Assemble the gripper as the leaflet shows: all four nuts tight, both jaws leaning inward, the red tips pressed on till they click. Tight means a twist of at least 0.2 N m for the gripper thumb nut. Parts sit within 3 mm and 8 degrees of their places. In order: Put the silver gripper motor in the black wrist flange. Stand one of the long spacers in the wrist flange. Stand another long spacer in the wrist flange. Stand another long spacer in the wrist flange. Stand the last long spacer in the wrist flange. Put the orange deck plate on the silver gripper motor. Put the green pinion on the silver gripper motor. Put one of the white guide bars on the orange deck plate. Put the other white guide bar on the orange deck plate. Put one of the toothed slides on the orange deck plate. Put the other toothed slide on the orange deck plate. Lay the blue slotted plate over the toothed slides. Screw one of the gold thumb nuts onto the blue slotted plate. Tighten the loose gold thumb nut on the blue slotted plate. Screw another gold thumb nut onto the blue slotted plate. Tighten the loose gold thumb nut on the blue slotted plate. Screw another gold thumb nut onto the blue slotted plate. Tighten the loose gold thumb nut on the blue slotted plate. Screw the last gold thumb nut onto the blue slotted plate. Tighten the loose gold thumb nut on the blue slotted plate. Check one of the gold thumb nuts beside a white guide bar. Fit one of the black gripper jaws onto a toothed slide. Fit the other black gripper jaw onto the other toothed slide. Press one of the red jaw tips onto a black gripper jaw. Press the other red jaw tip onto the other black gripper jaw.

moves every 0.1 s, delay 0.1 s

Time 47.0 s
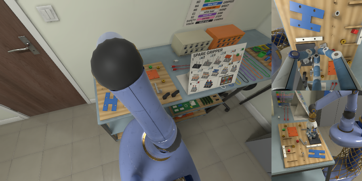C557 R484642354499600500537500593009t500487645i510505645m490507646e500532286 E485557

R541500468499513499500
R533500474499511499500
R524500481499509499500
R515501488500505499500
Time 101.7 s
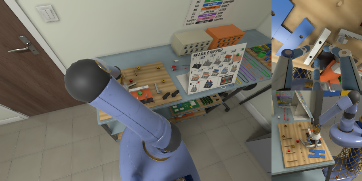C557 R481670348512599503596487527043t500471647i526514646m474515646e475549290 E485557

R501506500
hold
R500501500i500501501
hold
hold
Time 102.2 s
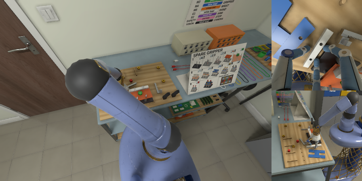C557 R481672348512599504596488527042t500471646i526514647m474514646e475549291 E485557

Rt500505500i495498500m504498500
hold
Rt500505500m504498500
Rt500505500i495498500m504498500
Rt500505500i495498500m504498500
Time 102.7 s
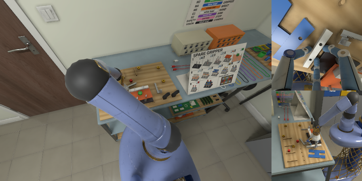C557 R481672349512599504596487527035t500476647i524513647m478513646e474549291 E485557

Rt500505500i494497499m504498500
Rt500500499i494497499m500499500
Rt500499500i494497499m499500500
Ri494497499
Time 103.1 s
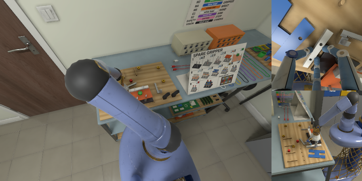C557 R481672349512599504596487527030t500479647i522512647m481512647e474549291 E485557

Ri494497499
hold
Ri495497500
Rt500504499i496498499m503498499
Rt500508497i491495496m508495497
Rt500512495i486492493m513492494
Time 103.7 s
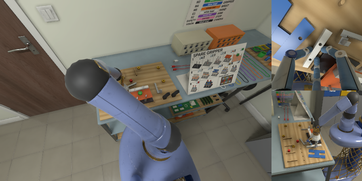C557 R481672349512599504596487527027t500479647i519511647m481511646e474549291 E485557

Ri487491493m512492494
R500498500t500512495i491491495m509492495
R500495500i493492495m507493496
R500489500
